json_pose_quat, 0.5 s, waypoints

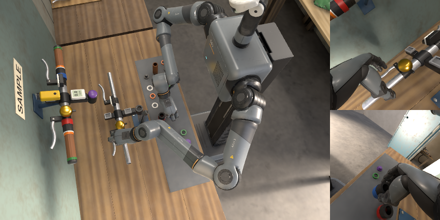R 304 35 952, -12 2 -99, -8 100 3, 30, tips 16 21 123, 25 68 125, 6 67 124, -13 41 59. L 586 144 1065, 8 -13 -99, -98 15 -10, 70, tips 17 -3 124, 27 -88 125, 6 -90 125, -13 -40 66. Base. Camera 521 539 2210, -13 -39 -91, -97 25 3
{"right": {"position": [0.304, 0.035, 0.952], "rotation": [0.058, 0.043, -0.997, -0.015], "gripper": 0.030, "thumb": [0.016, 0.021, 0.123], "index": [0.025, 0.068, 0.125], "middle": [0.006, 0.067, 0.124], "ring": [-0.013, 0.041, 0.059]}, "left": {"position": [0.586, 0.144, 1.065], "rotation": [0.012, 0.649, -0.758, 0.074], "gripper": 0.070, "thumb": [0.017, -0.003, 0.124], "index": [0.027, -0.088, 0.125], "middle": [0.006, -0.090, 0.125], "ring": [-0.013, -0.040, 0.066]}, "base": [0.000, 0.000, 0.000]}

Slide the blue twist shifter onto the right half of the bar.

{"right": {"position": [0.349, -0.060, 1.029], "rotation": [0.235, -0.102, -0.964, -0.066], "gripper": 0.015, "thumb": [0.018, 0.046, 0.116], "index": [0.024, 0.055, 0.121], "middle": [0.006, 0.055, 0.119], "ring": [-0.013, 0.042, 0.056]}, "left": {"position": [0.511, 0.222, 1.058], "rotation": [0.020, 0.599, -0.793, 0.108], "gripper": 0.037, "thumb": [0.017, -0.020, 0.124], "index": [0.026, -0.074, 0.125], "middle": [0.006, -0.074, 0.125]}, "base": [0.000, 0.000, 0.001]}
